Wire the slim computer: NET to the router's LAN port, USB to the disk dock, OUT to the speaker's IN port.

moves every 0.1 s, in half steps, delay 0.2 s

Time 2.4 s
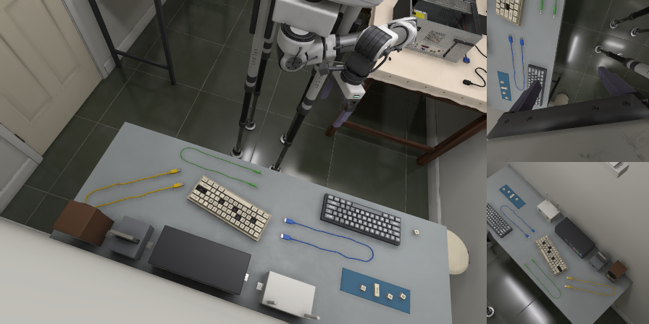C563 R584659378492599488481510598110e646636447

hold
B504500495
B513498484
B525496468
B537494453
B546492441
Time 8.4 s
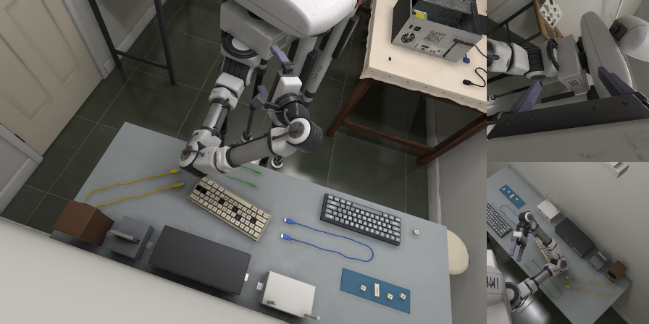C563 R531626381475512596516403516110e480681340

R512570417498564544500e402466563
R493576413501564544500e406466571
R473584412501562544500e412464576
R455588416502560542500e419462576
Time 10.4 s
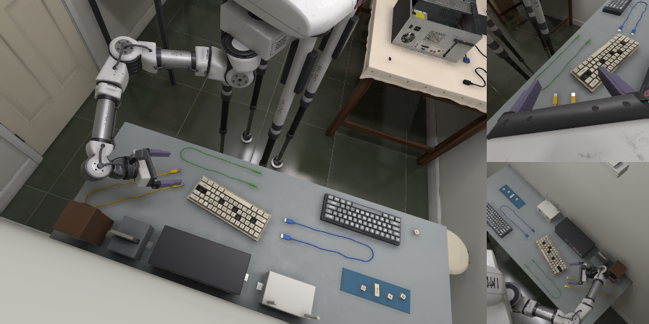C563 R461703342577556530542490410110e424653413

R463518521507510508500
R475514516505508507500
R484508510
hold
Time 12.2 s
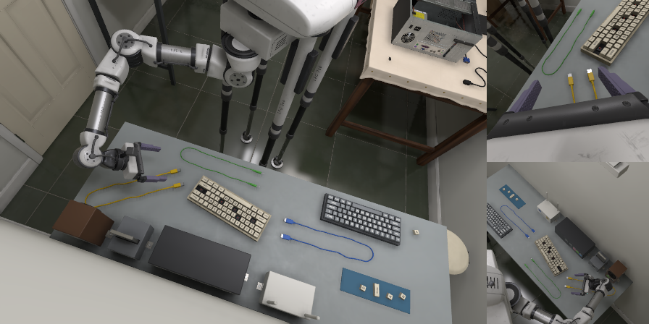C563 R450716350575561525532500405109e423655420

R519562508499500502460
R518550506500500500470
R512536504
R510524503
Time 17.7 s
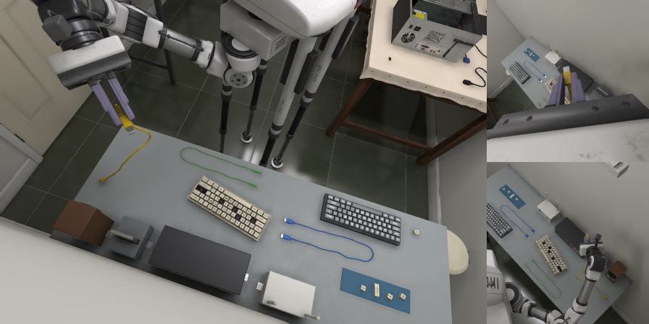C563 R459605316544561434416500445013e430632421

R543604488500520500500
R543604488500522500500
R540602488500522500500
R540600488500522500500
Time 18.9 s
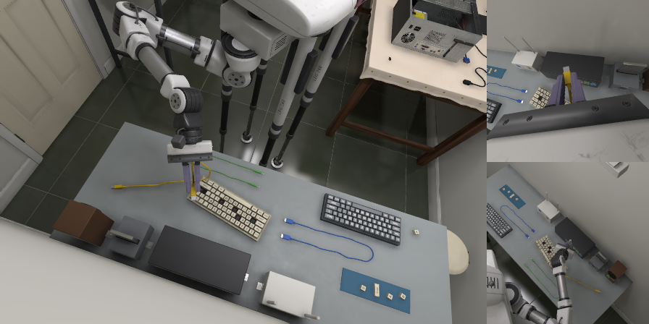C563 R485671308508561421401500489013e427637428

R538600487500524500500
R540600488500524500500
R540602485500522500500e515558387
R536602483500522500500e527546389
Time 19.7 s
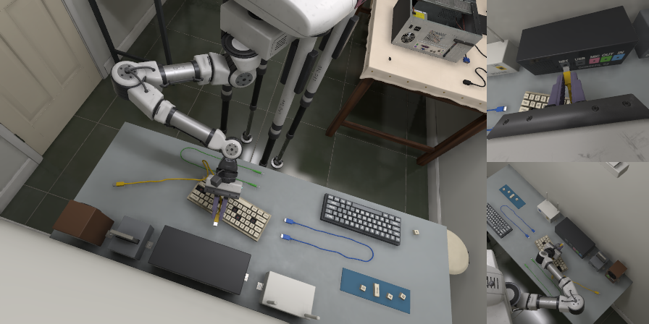C563 R501714301483561422402500521013e431656385

R494528482
R499508494500500500500
R500500500
hold
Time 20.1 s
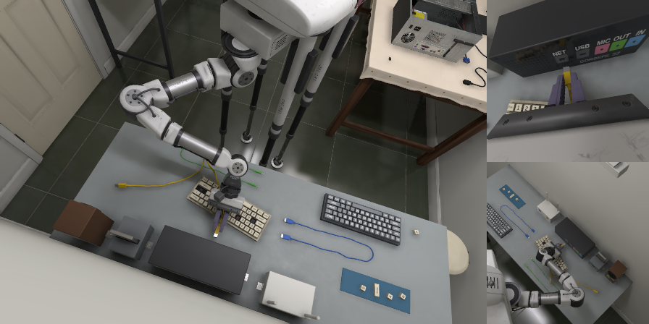C563 R501726295477561424404500529013e435666377

hold
hold
hold
hold
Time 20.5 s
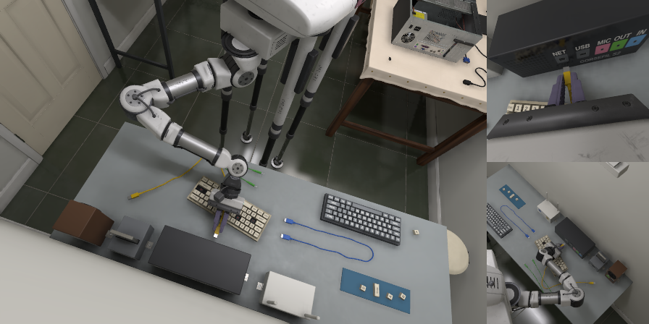C563 R501726295477561424404500529013e435666377

hold
hold
hold
hold
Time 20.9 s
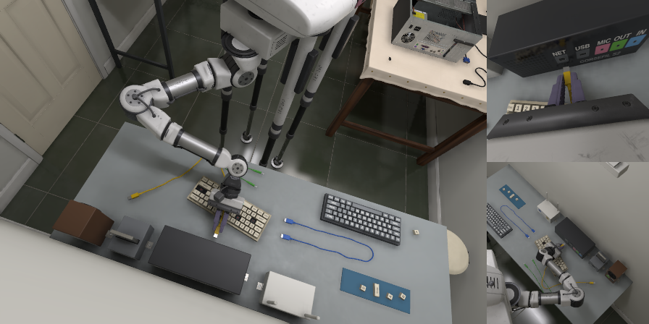C563 R501726295477561424404500529013e435666377

hold
hold
R501498493
R501498486
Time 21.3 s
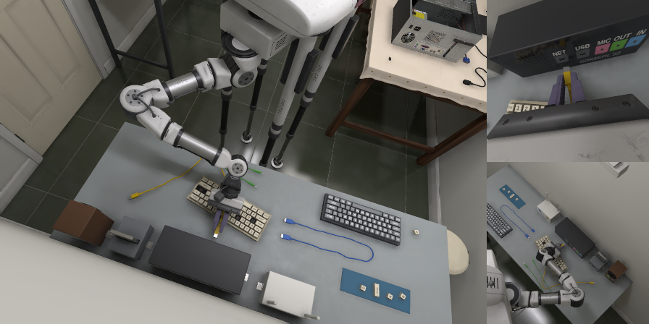C563 R501726295477561424404500529013e435666377

R502498481500500503500
R502498481
R501498483
R498500486e505496494
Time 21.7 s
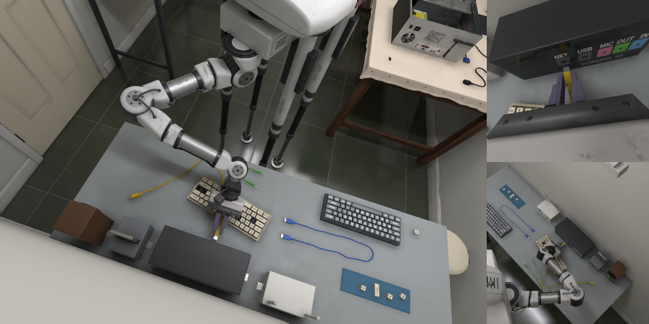C563 R501726293477561424404499529013e436666375

R496500486e502496497
R494500485e501496498
R496500486e502496497
R495500483
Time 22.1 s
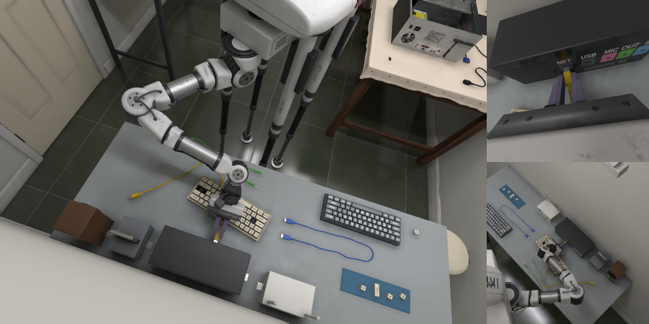C563 R501726290476561424404499529013e437666374

R495500481
R493502477
R491502473
R491502473
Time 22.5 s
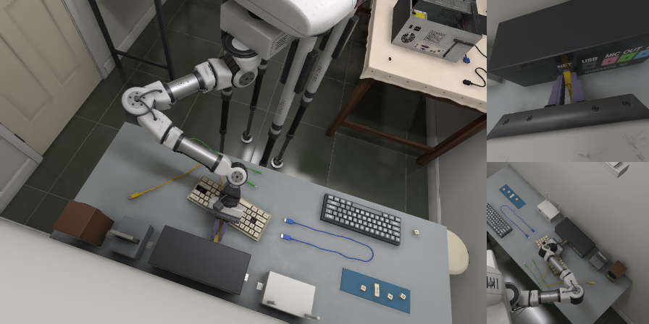C563 R501726288477562425404498529013e438665373

hold
R493502479
R496502489
R499500502
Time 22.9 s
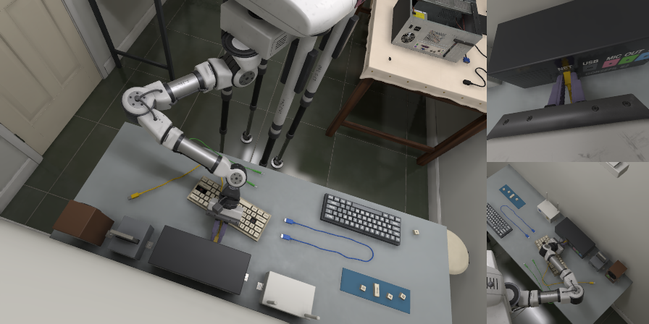C563 R500726287477562425404499529013e438665373

R500500503
R500500503
hold
hold
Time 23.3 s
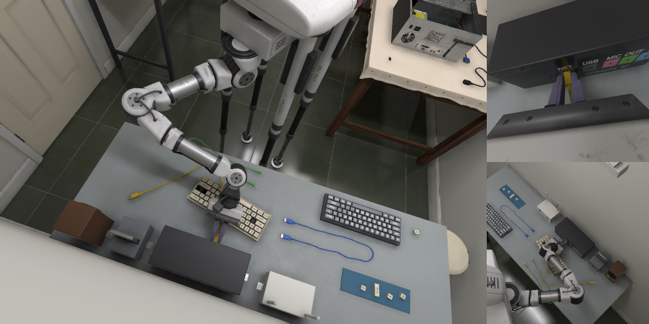C563 R500726287477561424404499528013e437666373

R500500503500500500513
hold
hold
hold
R501490506
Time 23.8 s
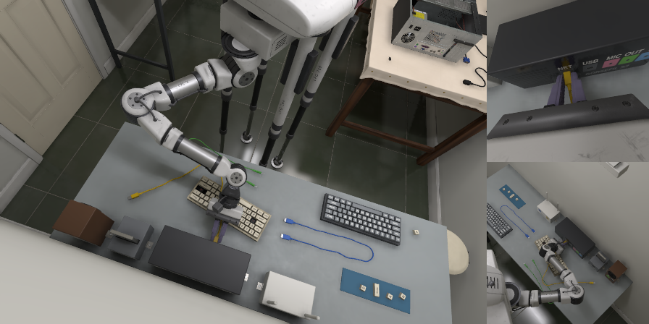C563 R500726287477561424404499528021e437666374

R504470514
R498450529500504500500e490464515
R484436543500510500500e487456526
R458442553499516502504e479460542
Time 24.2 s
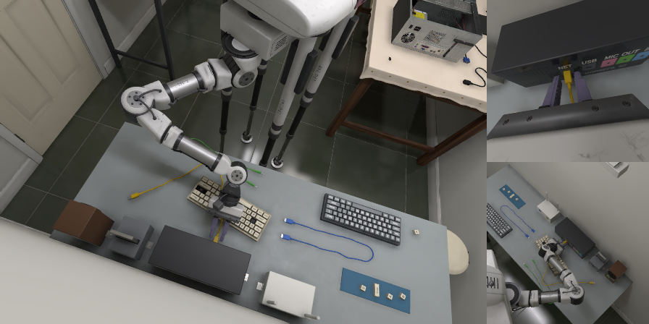C563 R501723289477561424404499528026e437664374

R428464555499524502500e474476556
R408486552498530499507e468488566
R400500549498532499500e468498569
R399504547499532502503e472500567
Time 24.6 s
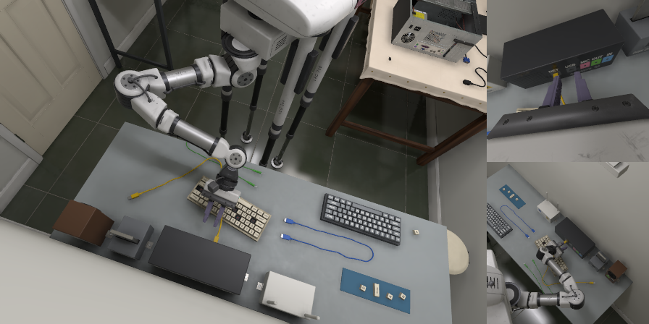C563 R492712299468560427408499539026e433656383

R400508549499532502500e479500565
R400508549499532502500e479500568
R400508549499532502500e482500568
R402514547499532502500e484502566
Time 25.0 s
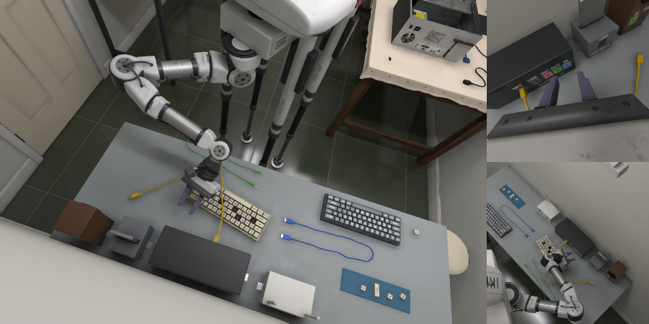C563 R471713310452559435419500559036e427656398

R402522547499532502500e490506558
R403530546499532502500
R407536544499532502500
R419542538500526500500
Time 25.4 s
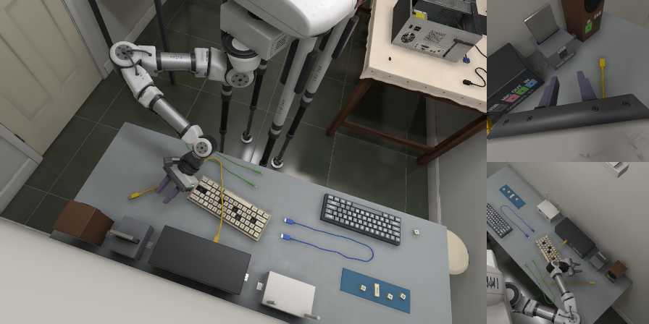C563 R450716320438558447435500576036e424657411

R435540530500520500500
R458530521500512500500
R480514509499506502500
hold
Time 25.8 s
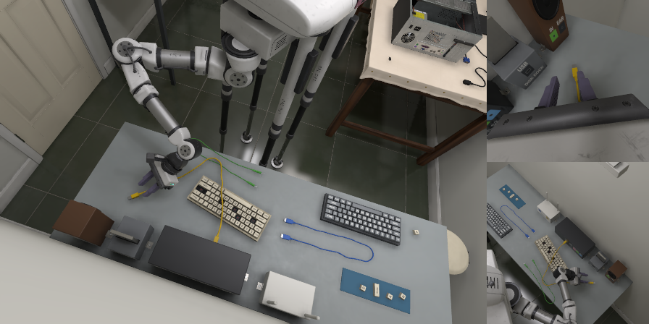C563 R433724328429558460451500587036e423662420

hold
hold
R492510494e502498491
R481524488
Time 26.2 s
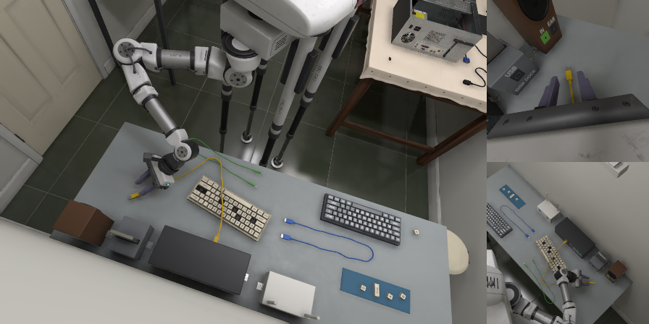C563 R430725329427557461453500588036e422663422

R477532484502500501500
R480536487
R485530490
R491522495
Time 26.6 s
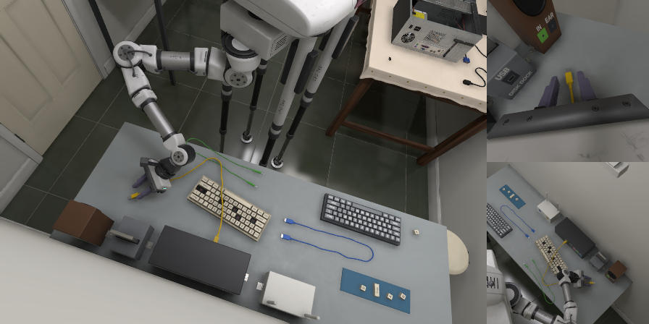C563 R426730327427557462453499588036e422664420

R497510498
hold
hold
R499500502500500500464
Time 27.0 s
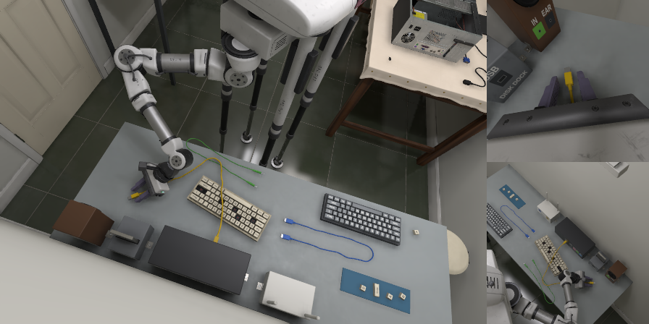C563 R425734326427557462453499588036e422667419

hold
hold
hold
hold
hold
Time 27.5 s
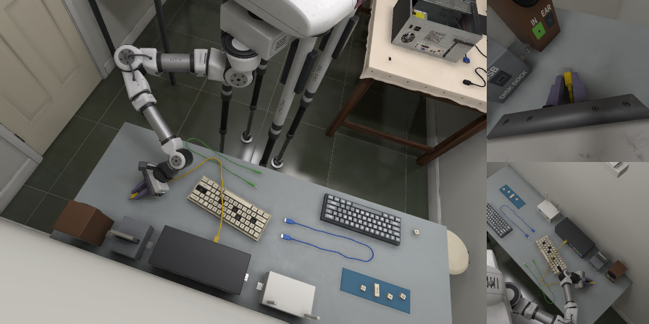C563 R424734326427557462453499588013e422667419

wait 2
R501476498
R502450497
R506422492500496500500e501450511
R512406484500490500500e504436511
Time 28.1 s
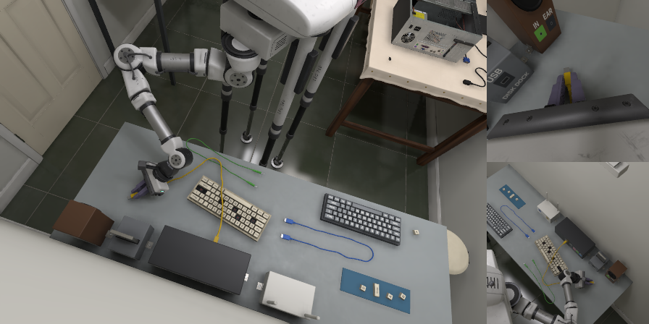C563 R425731326427557462453499588013e422666420

R519396476500488500500e507434508
R524396470500488500500e510440497
R526398467500488500500e511444496
R527396465500488500500e512444494
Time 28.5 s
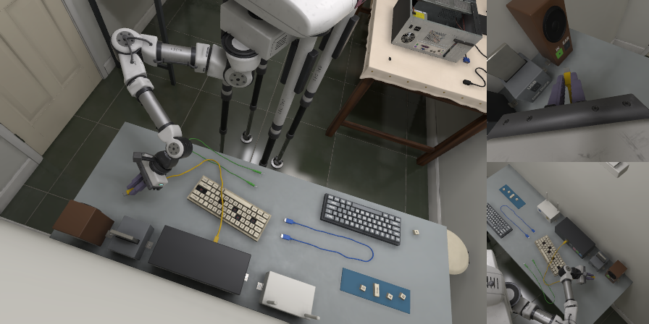C563 R428711322430557457448499585013e423654422

R529396467500488500500e513448493
R532398466500488500500e513448493
R539402464500488500500e512458484
R547408463500488500500e504492470
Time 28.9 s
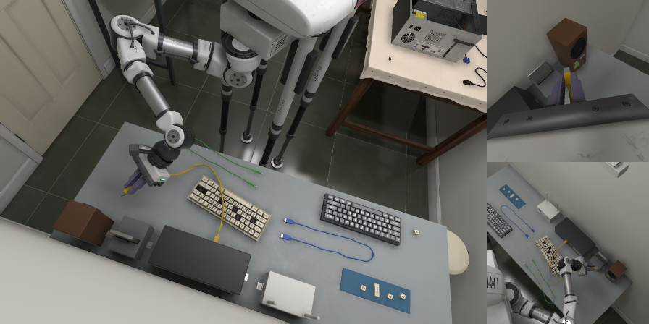C563 R434689315434557451440499580013e426642420

R557416461500488500500e505498455
R568424459500488500500
R579434461499488502500
R589446461499488502500e520486429
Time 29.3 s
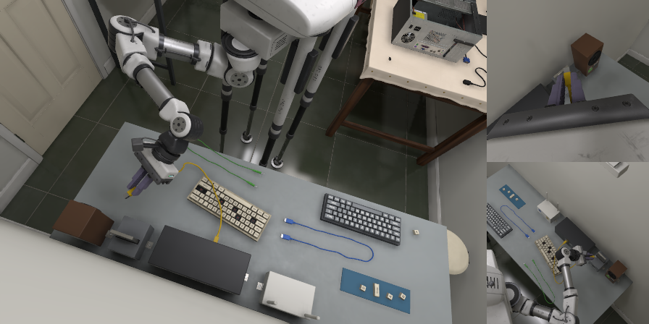C563 R445670307439558446433499575013e428638414

R595462460500488500500e519506415
R601476460501488498500e527498414
R604486462500488500500e536486419
R607494467500488500500
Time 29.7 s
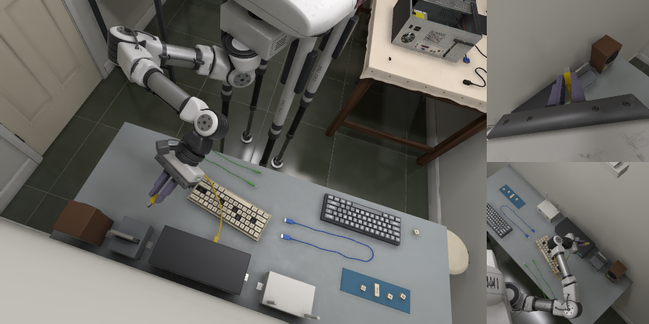C563 R464660299444557441427500568013e432635399

R607502467498488499500
R607508467500488500500
R609514469500488500500
R608520470501488498500
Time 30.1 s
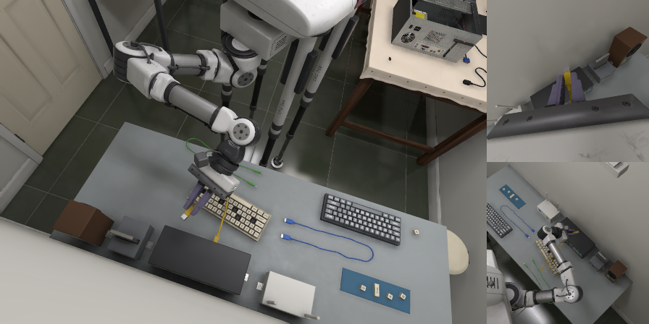C563 R487659292449557436422500562013e440631382

R605530473501486498500
R601538475500486500500
R599550478500488500500
R596558482500488500500
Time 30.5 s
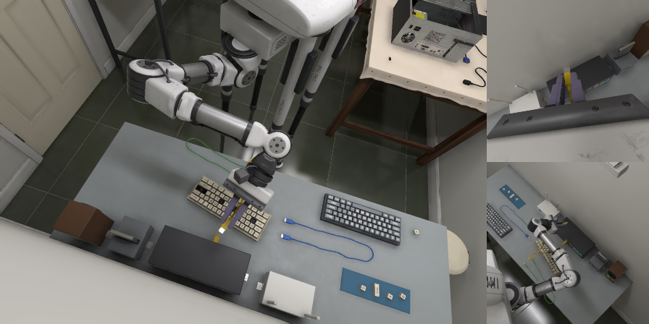C563 R510664285455558432416500555013e453631367

R588568485500488497500
R581576488500488497500
R575584493500488500500
R571588495500486500500e545532462
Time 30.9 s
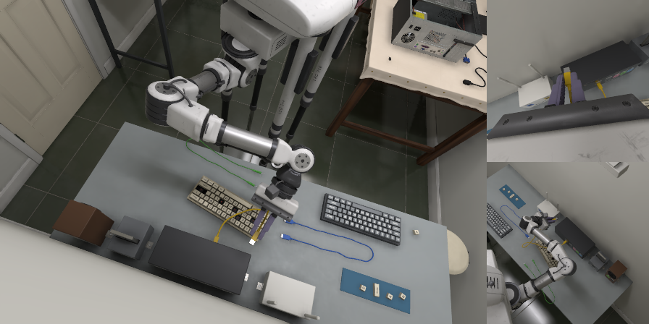C563 R529677282461558428412500547013e465635354

R565592498501486498500e544532466
R560594499501488498500
R558596497501488498500
R556596491500488500500
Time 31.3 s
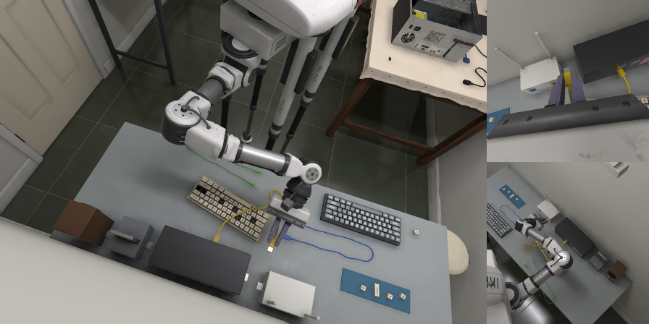C563 R544696281468558425408500539013e475642345

R545596482500488500500
R534592473501488498500
R518576468501492498500
R504554470500496500500e507526495
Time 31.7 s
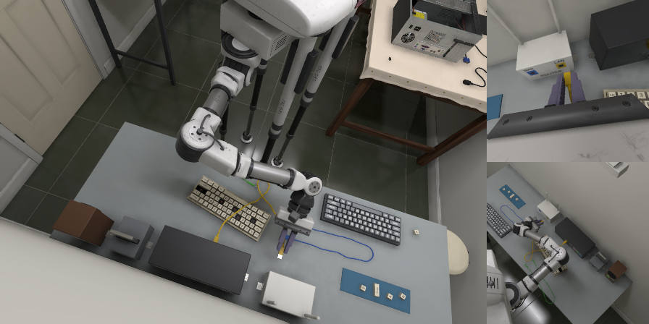C563 R554716278474558423405500531013e483654339

R498528480e501510498
hold
hold
hold
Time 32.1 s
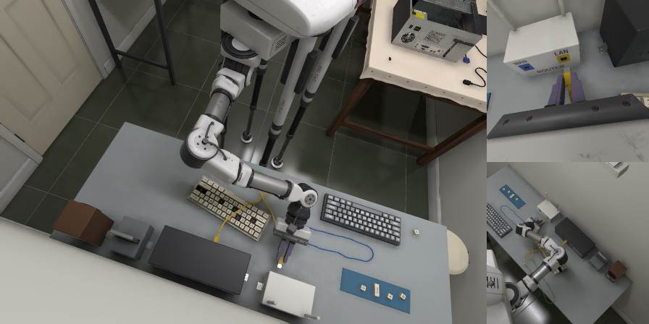C563 R555726272477558422404500528013e486661337

R501496493499498502500
R501492486496498502500
R500494484
R497498485
R495500483
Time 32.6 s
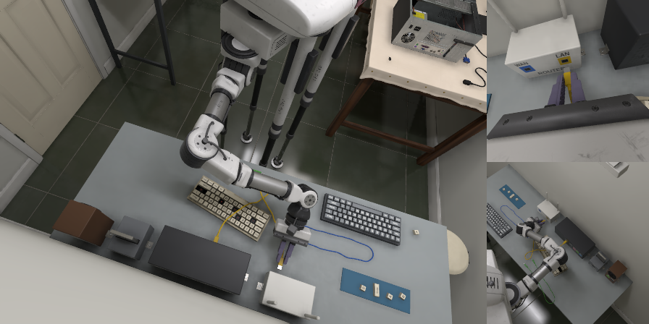C563 R555725271477557421404500527013e486660337

R494500485
R496500486
R497500488
R496500486
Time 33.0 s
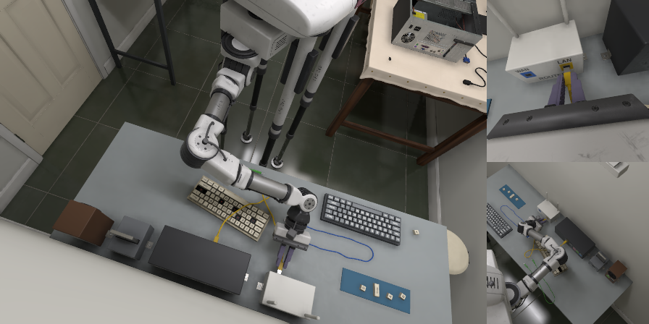C563 R555725268477557421404500527013e486660337

R495500483
R495500481
R495502478
R493502474
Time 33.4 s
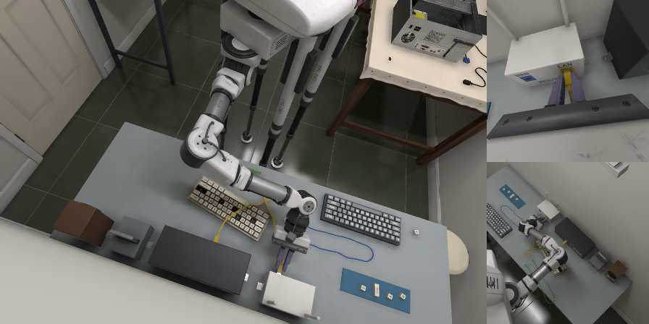C563 R554725266477557421404499527013e486661337

R493502474
R493502477
R493502479
R497502490
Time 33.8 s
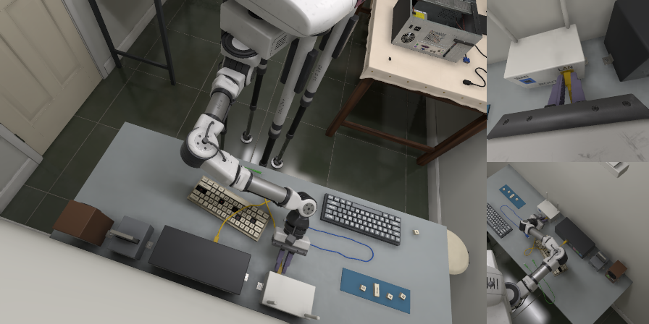C563 R554725264477558422404499528013e486661337

R502502501
R502500504
hold
hold
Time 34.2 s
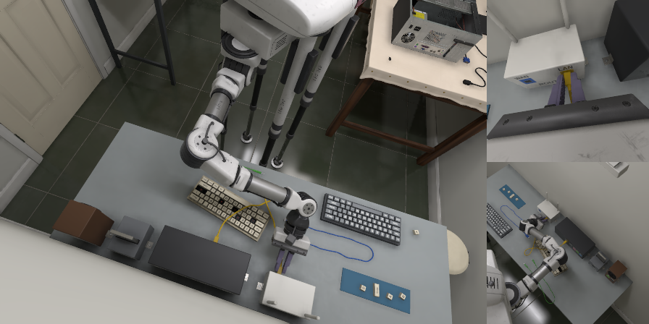C563 R554725264477557421404499528013e486661337

R500500503500500500513
hold
hold
R502500504
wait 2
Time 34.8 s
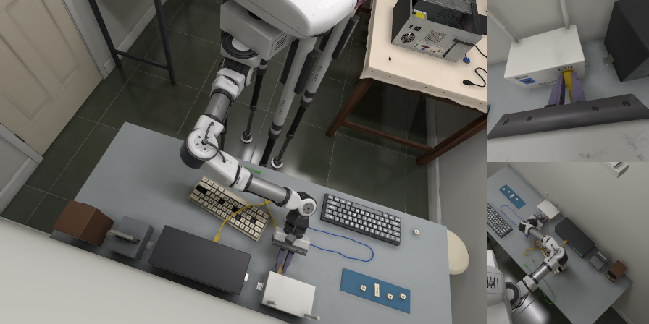C563 R554725264477557421404500528017e486661337

R502496501
R503480510e502480501
R507460521
R511450531500508500500
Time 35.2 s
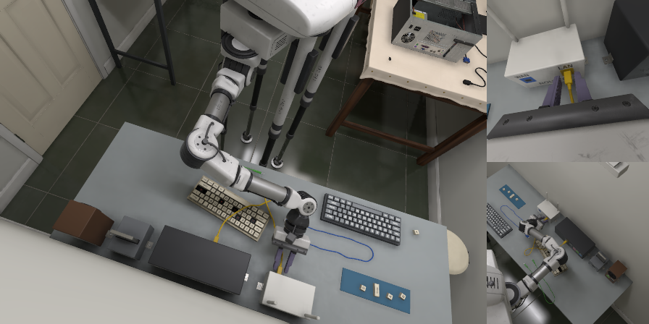C563 R554725265477557421404500528026e486661337

R513452536502518501503
R514464534502526501500
R512478530500534500506
R510488529501538498500e564496487
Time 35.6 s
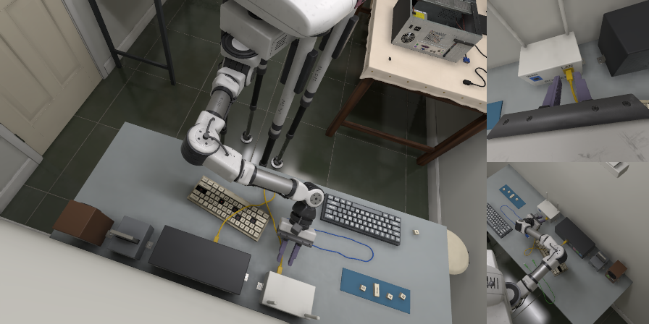C563 R556715271473557422406500533026e488655337

R512494530502538501508e569482491
R514496531502538501500e573474494
R516498531502538501500e572484496
R516500531502538501500e570488499
